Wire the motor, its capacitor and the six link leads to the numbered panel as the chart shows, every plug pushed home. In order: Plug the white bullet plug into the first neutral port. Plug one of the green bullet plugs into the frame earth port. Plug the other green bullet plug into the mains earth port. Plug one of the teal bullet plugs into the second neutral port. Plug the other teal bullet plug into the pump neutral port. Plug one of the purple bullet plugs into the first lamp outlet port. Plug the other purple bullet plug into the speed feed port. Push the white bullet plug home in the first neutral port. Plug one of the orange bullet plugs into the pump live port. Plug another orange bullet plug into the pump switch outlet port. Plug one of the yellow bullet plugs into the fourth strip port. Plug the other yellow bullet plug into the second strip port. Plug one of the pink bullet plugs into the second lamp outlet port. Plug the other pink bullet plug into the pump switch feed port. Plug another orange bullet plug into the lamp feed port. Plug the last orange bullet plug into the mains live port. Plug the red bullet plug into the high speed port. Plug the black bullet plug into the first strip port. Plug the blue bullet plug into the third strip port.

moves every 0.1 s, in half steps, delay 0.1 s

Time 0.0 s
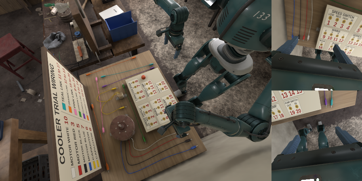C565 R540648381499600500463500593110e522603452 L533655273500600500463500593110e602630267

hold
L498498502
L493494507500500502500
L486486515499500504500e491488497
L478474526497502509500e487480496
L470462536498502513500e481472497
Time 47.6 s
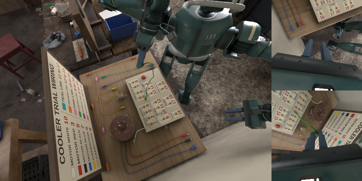C565 R495601323475586455474450418012e464580400 L598656283449585511521500598026e686624320

R524468518490514477500
R526516520493512481500
R522558519490514475500
R519588517488518468500
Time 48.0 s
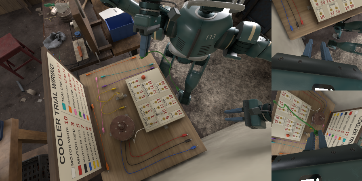C565 R500593327485586450455450426012e464579404 L598656283449585511521500598026e686624320

R515606514489520463500e454560539
R514614508489520461500e458564540
R520610496491520461500e466560526
R530606485493518463500e475552507
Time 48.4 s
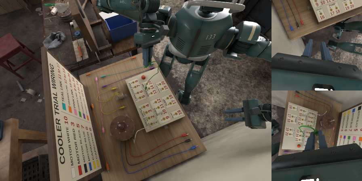C565 R504615330500583444433458439012e454592411 L598656283449585511521500598026e686624320

R547594467494518465500e486530480
R563586452494518465500e498512454
R569578445494514467500
R573576442495512470500
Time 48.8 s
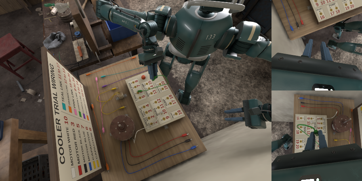C565 R514636324514578439416476451012e451599407 L598656283449585511521500598026e686624320

R573574442495512472500
R575574442495512474500
R571574443497508482500
R569580443498504490500
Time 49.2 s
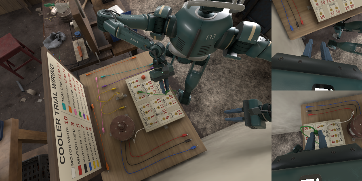C565 R530652312524572435409494459012e455602388 L598656283449585511521500598026e686624320

R564584448e546542403
R557586453e546546415
R546588461
R533586470
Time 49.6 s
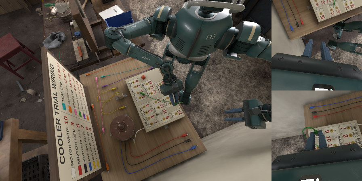C565 R544670301527571435408499461012e464611368 L598656283449585511521500598026e686624320

R521578480
R512564488
R505538493
hold
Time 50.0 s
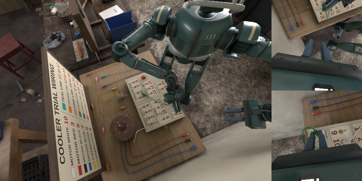C565 R549687297527571435408498461012e469624359 L598656283449585511521500598026e686624320

hold
hold
R498504498500500498500
R495508497500502498500
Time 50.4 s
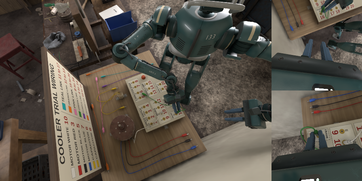C565 R549689297526571435408498461012e470626359 L598656283449585511521500598026e686624320

R495510497498502498500
R500510498e498504500
R500510500
R500510500
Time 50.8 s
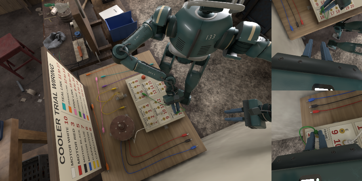C565 R549691296527570434408499461012e469628360 L598656283449585511521500598026e686624320

R500514500
R500520498
R500522498
R500522498
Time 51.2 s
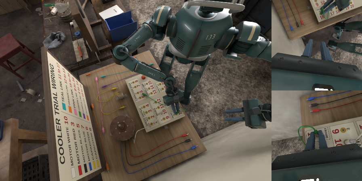C565 R549693296527570433408499461012e469629359 L598656284449585511521500598026e686624320

R498524498
R498526498
hold
R500518498
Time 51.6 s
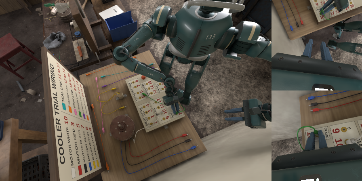C565 R549694296527569433408499461012e469631360 L598656284449585511521500598026e686624320

R500510498
R500502498
R500500498
hold
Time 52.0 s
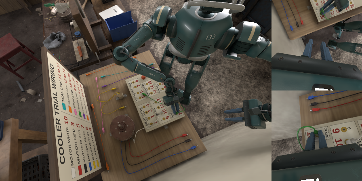C565 R549694296527570434408499461012e469631359 L598656283449585511521500598026e686624320

hold
hold
R498500500500500500513
hold
R500500500
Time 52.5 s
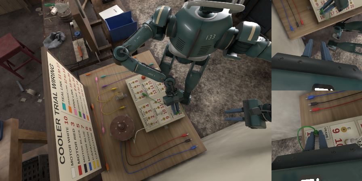C565 R549694296527570434408499461018e469630359 L598656283449585511521500598026e686624320

hold
R500494502
R493466518503500504500e495460505 Le500502500
R484436533508498511500
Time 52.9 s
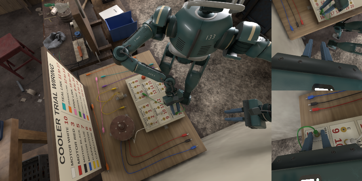C565 R549694296527570434408499461025e469630360 L598656283449585511521500598026e686624320

R480420536521496525500
R477420532534492541500e530386499
R471424534541488550500e542404495
R462428539551484556500e550414493
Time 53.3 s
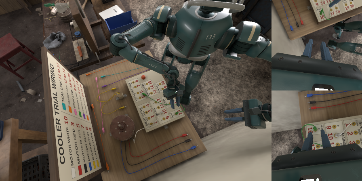C565 R545678303515582445410488458025e471610361 L598656283449585511521500598026e686624320

R449442542557482557500
R439460543560482554500
R432480542564482552500
R428496543564482550500e554482474
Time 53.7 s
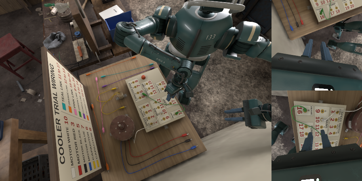C565 R534666311483596480425474439025e481596359 L598656283449585511521500598026e686624320

R424512542565482547500e552496471
R422524542567484545500e544520464
R424542540564486539500e534542461
R425560538559490534500e524560461
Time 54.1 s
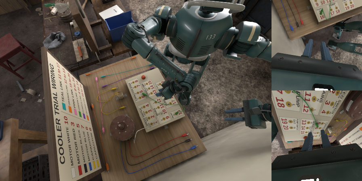C565 R517668321450584520442485420025e491596353 L598656283449585511521500598026e686624320

R442572531541494523500e513560469
R465576518516496511500
R481556509
R494526503
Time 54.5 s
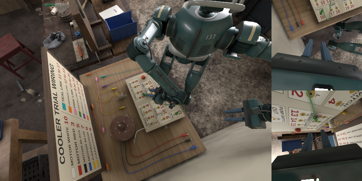C565 R505683327434564540448500414025e494608347 L598656283449585511521500598026e686624320

hold
hold
R498504500
R485522507500502498500
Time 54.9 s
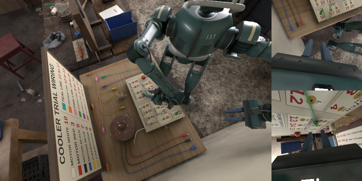C565 R504686327434564539449500414025e494610346 L598656283449585511521500598026e686624320

R474542513
R474544513500502500500
R483534509
R491522506
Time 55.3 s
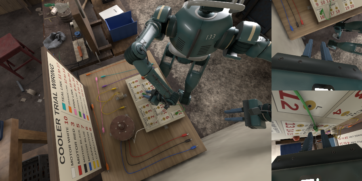C565 R500693329435564540448500415025e491613347 L598656283449585511521500598026e686624320

R495514505
R496506503
hold
hold
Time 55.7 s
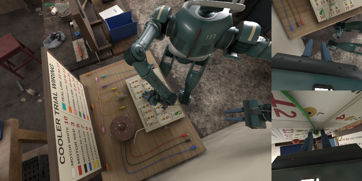C565 R499696330435564540447500415025e490615347 L598656283449585511521500598026e686624320

R498504502500500500475
hold
R496504499
hold
hold
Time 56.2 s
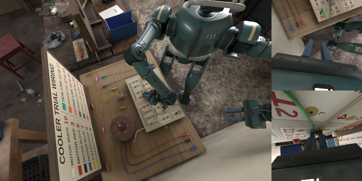C565 R499696331435564541447500415013e490615347 L598656283449585511521500598026e686624320

hold
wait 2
R501466494494502501500e501470506
R508430486484506503500e500444514
R518416476465516508500e501434518
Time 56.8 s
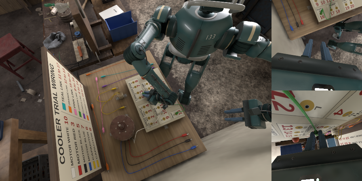C565 R499691329435565539446497416012e490613347 L598656283449585511521500598026e686624320

R525426469448528513500e505438519
R528436463437534513500e509446517
R528450463435536510500e511452516
R529458460432540508500
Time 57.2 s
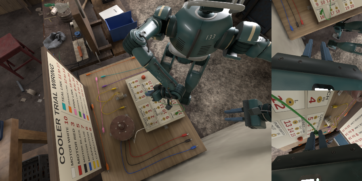C565 R505676323436573525432462437012e491600351 L598656283449585511521500598026e686624320

R531468458432540506500
R533476456433540502500
R534480453433542498500
R534488453432542496500
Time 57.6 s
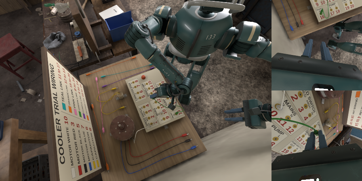C565 R512669313439579505421440486012e494593353 L598656283449585511521500598026e686624320

R534494453434542493500e524484500
R536500451433542490500
R536506449435542487500
R540518448436542483500
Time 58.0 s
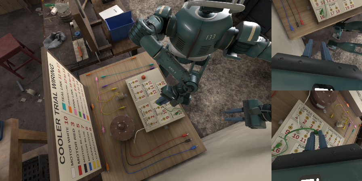C565 R519668303443580484422452540012e499590353 L598656283449585511521500598026e686624320

R540530448438540481500
R536546451441536478500
R533562456449532479500
R523572468469520487500
